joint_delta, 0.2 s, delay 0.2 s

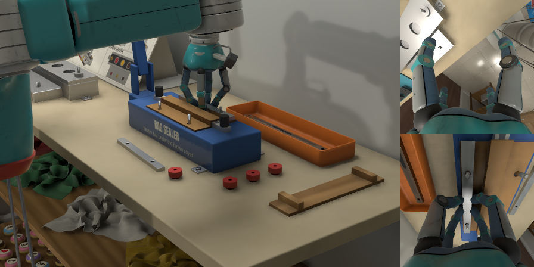R joints 91 32 -83 73 -84 81 108, 534 -95 76, -1 0 -100, -65 76 1, 20, tips 0 -17 123, 17 0 122, 0 17 123, -17 0 122. L joints 72 91 -52 130 -73 94 -32, 339 336 190, 0 0 -100, 0 -100 0, 126, tips 0 73 123, 73 0 123, 0 -73 123, -73 0 123. Torso joints 382. Camera -275 -1090 495, 58 73 -35, 78 -63 -2

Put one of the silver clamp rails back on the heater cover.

R507503503500506507499508t500496500i505500500m500504500r496500500 L500501500500500500500500
